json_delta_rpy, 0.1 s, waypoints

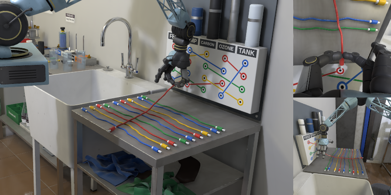R 822 215 947, -1 14 -99, -30 94 14, 0, tips 0 -12 158, 30 95 176, 0 10 160, -30 95 176. Base. Camera -33 -1335 1436, 40 87 -30, 91 -40 5

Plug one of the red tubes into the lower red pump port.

{"arm": {"position": {"x": 21.7, "y": 8.4, "z": -13.2}, "rotation": {"roll": 0.4, "pitch": -0.7, "yaw": 0.1}, "thumb": {"thumb_x": 0.0, "thumb_y": 19.6, "thumb_z": -14.4}, "index": {"index_x": 0.0, "index_y": -0.3, "index_z": 0.1}, "middle": {"middle_x": 0.0, "middle_y": -31.0, "middle_z": -24.0}, "ring": {"ring_x": 0.0, "ring_y": -2.0, "ring_z": 1.0}}, "base": {"forward": 0.2, "left": 0.0, "turn_left": 0.0}}
